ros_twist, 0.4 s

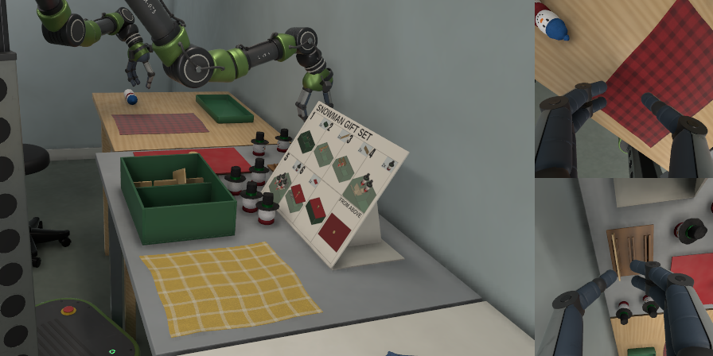R 695 -364 185, -2 0 -100, -91 42 2, 17, tips 0 -18 145, 12 16 147, -12 17 147. L 632 425 132, 14 3 -99, 21 -98 0, 44, tips 0 32 146, 12 -30 147, -12 -30 147. Base. Camera -588 -1392 636, 68 63 -37, 70 -71 8

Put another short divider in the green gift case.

right_twist: {linear: {x: 0.013, y: -0.006, z: -0.105}, angular: {x: -0.01, y: 0.00, z: 0.05}}
right_gripper: {position: 0.017}
right_thumb: {thumb_x: 0.000, thumb_y: 0.000, thumb_z: 0.000}
right_index: {index_x: 0.000, index_y: 0.000, index_z: 0.000}
right_middle: {middle_x: 0.000, middle_y: 0.000, middle_z: 0.000}
left_twist: {linear: {x: 0.000, y: 0.000, z: 0.000}, angular: {x: 0.00, y: 0.00, z: 0.00}}
left_gripper: {position: 0.045}
left_thumb: {thumb_x: 0.000, thumb_y: 0.000, thumb_z: 0.000}
left_index: {index_x: 0.000, index_y: 0.000, index_z: 0.000}
left_middle: {middle_x: 0.000, middle_y: 0.000, middle_z: 0.000}
cmd_vel: {linear: {x: 0.000, y: 0.000}, angular: {z: 0.000}}
